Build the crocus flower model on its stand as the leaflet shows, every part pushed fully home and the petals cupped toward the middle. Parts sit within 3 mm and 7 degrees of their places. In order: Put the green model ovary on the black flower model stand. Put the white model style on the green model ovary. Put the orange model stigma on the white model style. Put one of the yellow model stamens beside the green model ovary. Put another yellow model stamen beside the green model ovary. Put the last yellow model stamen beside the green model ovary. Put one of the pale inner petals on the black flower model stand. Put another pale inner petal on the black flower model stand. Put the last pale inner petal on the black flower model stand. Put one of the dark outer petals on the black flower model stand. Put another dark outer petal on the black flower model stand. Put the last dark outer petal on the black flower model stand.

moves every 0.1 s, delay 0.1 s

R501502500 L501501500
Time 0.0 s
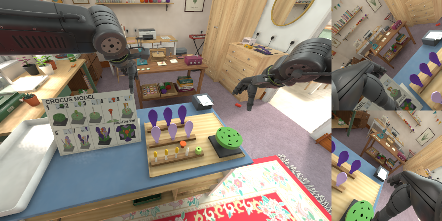C541 R572568338500600500496500600080t513490603i518589604m503590605r489590602l476588586e615517253 L471557349500600500504500400081t513510603i518411604m503410605r489410602l476412586e412510281 E497542

E490505
E466518
E433535
E402551
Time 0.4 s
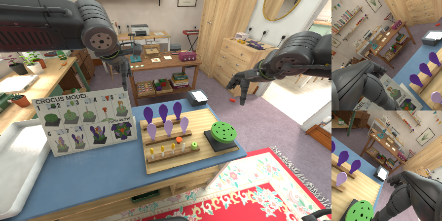C543 R563568344500600500488500599080t513490603i518589604m503590605r489590602l476588586e613516263 L462556347501600500512500401081t513510603i518411604m503410605r489410602l476412586e408509274 E492545

E382562
E377564
E390557
E419542
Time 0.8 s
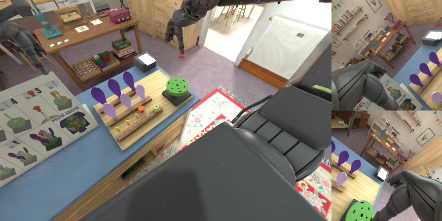C558 R501563364500600500442500581080t513490603i518589604m503590605r489590602l476588586e583511316 L410551319500600500558500418081t513510603i518411604m503410605r489410602l476412586e397504229 E464559

hold
hold
hold
hold
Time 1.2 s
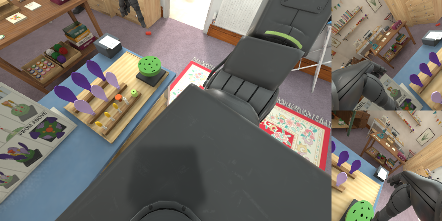C564 R473561363500600500426500568080t513490603i518589604m503590605r489590602l476588586e564509334 L394549300500600500573500432081t513510603i518411604m503410605r489410602l476412586e401503209 E452566

hold
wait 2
B500499501
B500494503
B500487506
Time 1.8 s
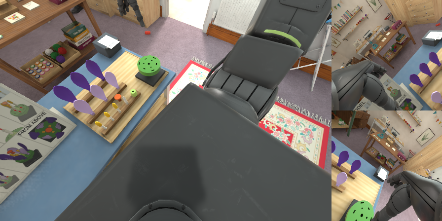C564 R473561363500600500426500567080t513490603i518589604m503590605r489590602l476588586e564509334 L394549299500600500574500433081t513510603i518411604m503410605r489410602l476412586e401503209 E451566

B499479509
B499471513
B500464516
B500458519
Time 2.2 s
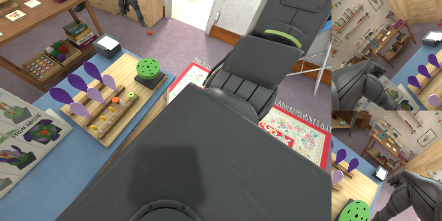C565 R473561363501600500426501567080t513490603i518589604m503590605r489590602l476588586e565510331 L395549299501600500574500433081t513510603i518411604m503410605r489410602l476412586e401502207 E451566

B499452521
B499447524
B500443526
B500440527
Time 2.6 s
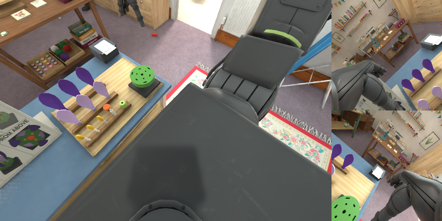C564 R473561363500600500426500567080t513490603i518589604m503590605r489590602l476588586e563509330 L394549299500600500574500433081t513510603i518411604m503410605r489410602l476412586e399502206 E451566

L502501500 B499438528
B499437529
B500436529
B500437528
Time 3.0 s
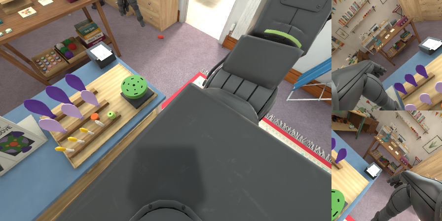C565 R473561363500600500426500567080t513490603i518589604m503590605r489590602l476588586e562509330 L394549299500600500574500433081t513510603i518411604m503410605r489410602l476412586e398502206 E451566

B499439527
B499441527
B499445525
B500450523
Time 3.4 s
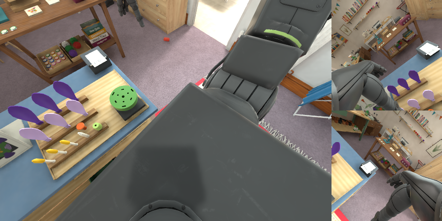C565 R472561362500600500426500567080t513490603i518589604m503590605r489590602l476588586e561509330 L394549298500600500574500433081t513510603i518411604m503410605r489410602l476412586e397503205 E451566

B500455521
B500461518
B499467515
B499474511
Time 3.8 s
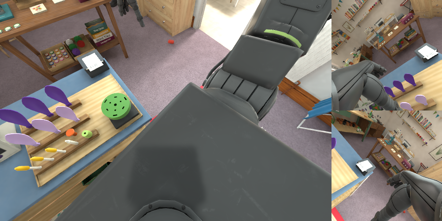C565 R473561363500600500426501567080t513490603i518589604m503590605r489590602l476588586e563509330 L394549299500600500574500433081t513510603i518411604m503410605r489410602l476412586e399502205 E451566

B500482508
B500490505
hold
hold
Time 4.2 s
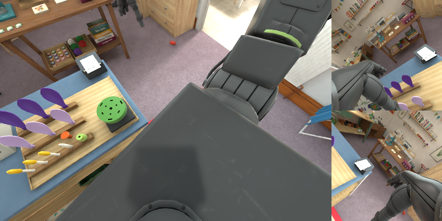C565 R472561362500600500426500567080t513490603i518589604m503590605r489590602l476588586e563509332 L394549298500600500574500433081t513510603i518411604m503410605r489410602l476412586e400502206 E451566

hold
hold
hold
hold
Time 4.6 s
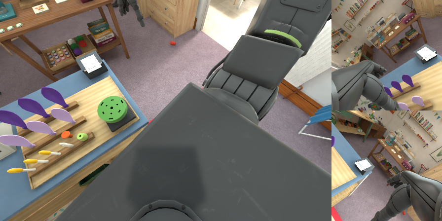C565 R473561363500600500426500567080t513490603i518589604m503590605r489590602l476588586e564509333 L394549299500600500574500433081t513510603i518411604m503410605r489410602l476412586e401502207 E451566

hold
hold
hold
hold
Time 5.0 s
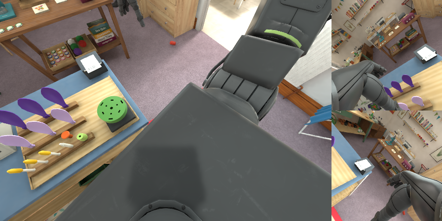C565 R473561363500600500426500567080t513490603i518589604m503590605r489590602l476588586e564509333 L394549299500600500574500433081t513510603i518411604m503410605r489410602l476412586e401502207 E451566

hold
E505499
E524494
E554486
E588478
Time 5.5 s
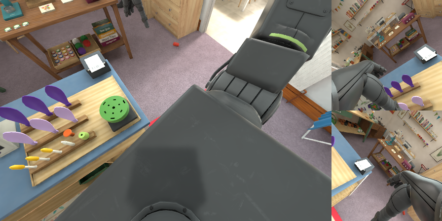C564 R480561364500600500430500571080t513490603i518589604m503590605r489590602l476588586e569509329 L398549304500600500570500429081t513510603i518411604m503410605r489410602l476412586e400503212 E454565

E615471
E631466
E633465
E621469
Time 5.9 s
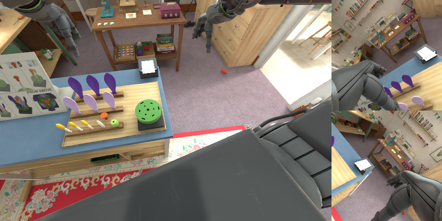C557 R543563356500600500472500596080t513490603i518589604m503590605r489590602l476588586e605511282 L443551342500600500528500404081t513510603i518411604m503410605r489410602l476412586e401505260 E483558

E596476
E561485
hold
hold
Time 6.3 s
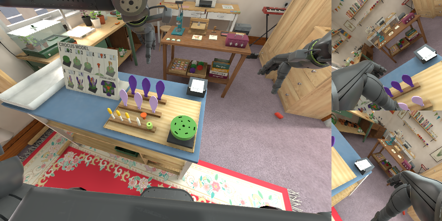C551 R588565327500600500511500599080t513490603i518589604m503590605r489590602l476588586e617513236 L490553354500600500489500401081t513510603i518411604m503410605r489410602l476412586e419506295 E506552

hold
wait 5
Li501500500r500513501l500504502
Li502500500m501500500r500537494l502524506
Lm502500500r502553471l505549493
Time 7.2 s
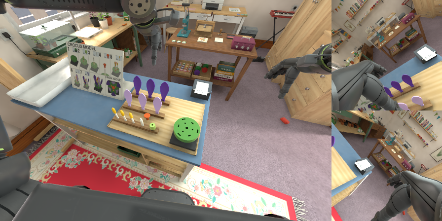C550 R590565325500600500513500599080t513490603i518589604m503590605r489590602l476588586e617513233 L493553354500600500486500401081t513510603i518411604m503410605r490413603l476413586e421507296 E507552

Lr502541456l506550469
Lr502520464l504529462
Ll501506472
Lr500500496l500499488
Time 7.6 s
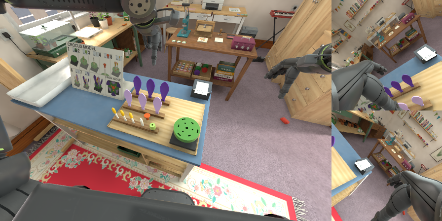C550 R590565325500600500513500599080t513490603i518589604m503590605r489590602l476588586e617513233 L493553354500600500486500401081t513510603i520411604m505410605r491466563l482468563e421507296 E507552

L499501498t500499500i500504501m500502500r500499495l500500495
L498507494500504500500t500493501i500510501m500507500r500499496
L496514488500509500500t500489501i500514501m500512500l500500499
L494523484500514500500t500485501i500512500m500512500
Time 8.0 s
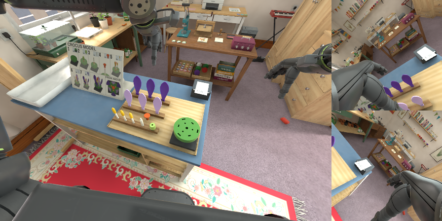C550 R590565325500600500513500599080t513490603i518589604m503590605r489590602l476588586e617513233 L493554353500600500485500401081t513508604i520416605m505413605r491466556l482467550e420507296 E507552

L492530482500519500500t500487500i500511500m500512500
L492535482500521500500t500489500i500504500m500511500
L492537482500522500500i500504500m500505500e476519499
L493540482500523500500t500498500i501500500m500501500e478520499
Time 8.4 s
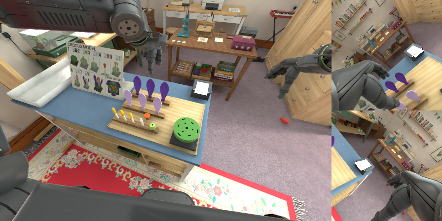C550 R590565325500600500513500599080t513490603i518589604m503590605r489590602l476588586e617513233 L491563348500600500465500406051t513492604i520430606m505428605r491466556l482467550e412513297 E507552

L494543482500523499500t500492500i500504500m500502500r500500499l500500499e479522499
L494548481499523500500t499500500i500500499m500501500r500501500l501500500
L493551480499522500500t500494499i500503499m500504499r500500499l500500499
L492554479500522500500t500503500i500501500m500501500r500500501l500500501
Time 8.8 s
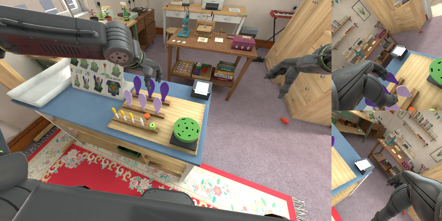C550 R590565325500600500513500599080t513490603i518589604m503590605r489590602l476588586e617513233 L489576343500600500443500418043t513487605i520432606m505431605r491466555l482467550e405521297 E507552

L491556478500522499500i500500501e485526500
L491557478500523499500e485529500
L491558479500523500500e487533501
L492559484500522500500r500500499e491534503
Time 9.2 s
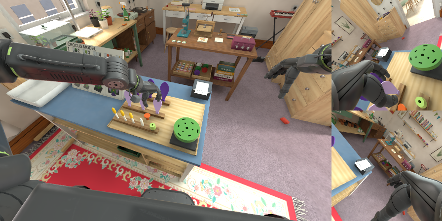C550 R590565325500600500513500599080t513490603i518589604m503590605r489590602l476588586e617513233 L486597335500600500420500440044t513489604i520432606m505432605r492466556l482467550e399532298 E507552

L494558489500522500500e496535505
L496552494500519500500e500530506
L497542496500515500500e502521505
L499527498500509500500e503510504
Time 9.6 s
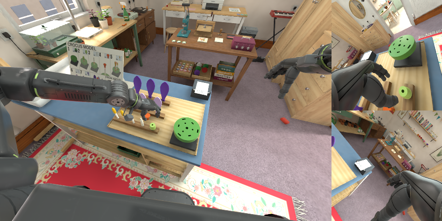C550 R590565325500600500513500599080t513490603i518589604m503590605r489590602l476588586e617513233 L483617331500600500407500463044t513489605i520432606m505432605r492466555l482467550e397546300 E507552

L500513498e500501501
Le500497500
hold
hold
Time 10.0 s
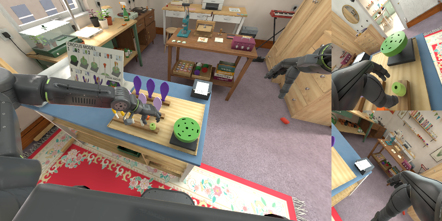C550 R590565325500600500513500599080t513490603i518589604m503590605r489590602l476588586e617513233 L483624330500600500404500471044t513489605i520432606m505432605r492466555l482467550e398549301 E507552

hold
hold
hold
L500502498500501500500
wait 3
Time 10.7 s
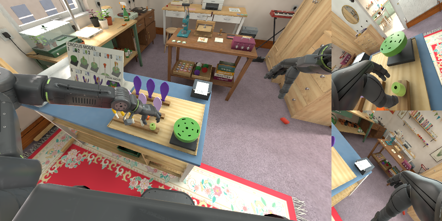C550 R590565325500600500513500599080t513490603i518589604m503590605r489590602l476588586e617513233 L483624330500600500404500471044t513489605i520432606m505432605r492466555l482467550e399549301 E507552

L498510496
L498520493500499499500
L498527494
L499527496t500497500i500503500m500503500
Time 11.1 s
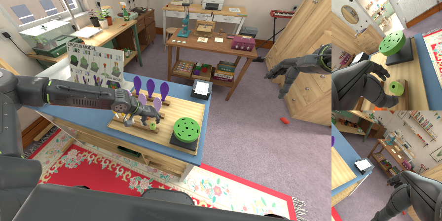C550 R590565325500600500513500599080t513490603i518589604m503590605r489590602l476588586e617513233 L483627329500600500404500471044t513489605i520432606m505432605r492466555l482467550e398551301 E507552

L499520498t500492500i500508500m500508500
L500512498t500491500i500509500m500509500
Lt500496499i500502499m500501499r500500499l501500499
Lm500499499r500500498l501500498
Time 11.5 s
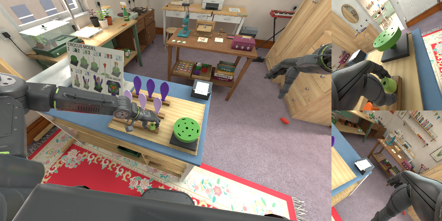C550 R590565325500600500513500599080t513490603i518589604m503590605r489590602l476588586e617513233 L483634328501600500404501471033t513483605i520438606m505437606r492466555l482467550e399555302 E507552

Lt500497499i500502499m500503499r500500498
L499499499m500504500r500500498l500500498
L500490499t500497500r500499498e493496495
L500481499
